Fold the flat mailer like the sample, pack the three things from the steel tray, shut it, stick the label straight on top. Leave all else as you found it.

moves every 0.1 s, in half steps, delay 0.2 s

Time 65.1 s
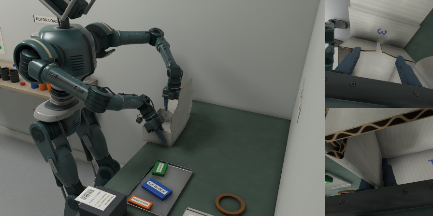C526 R513693552554582480535499594015e446619504 L522680608502600501594498465073e495597671

R500500500500500500500
hold
hold
hold
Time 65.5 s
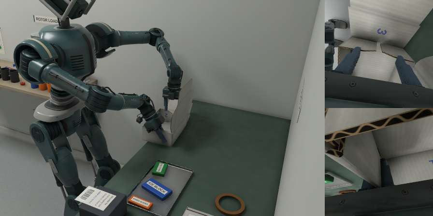C526 R513693552553582479536500593009e447619504 L522680607502600500594498465073e495597671

R502508501504498499504
R502516501
R502524501
R502532501
R502540501
R502544501
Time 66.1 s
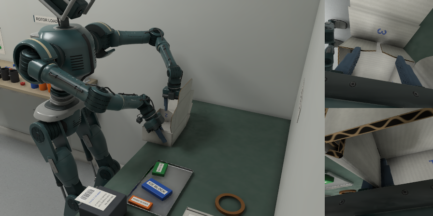C526 R513693552554582479536500593009e446620505 L522680607502600500593498465073e495597671

R502544501504498501504
hold
hold
hold
